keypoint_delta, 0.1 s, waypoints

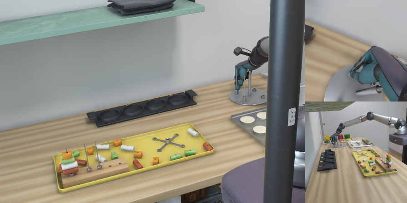R 303 637 1492, -26 96 -4, -20 -1 98, 0, tips 15 38 125, 17 51 125, 6 45 65, -11 42 58, -21 41 52. Base. Camera 1498, -4 41 91, 100 9 0

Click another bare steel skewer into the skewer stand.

R500499500499500500499500500m500500501r500500500l500500500 B500500500
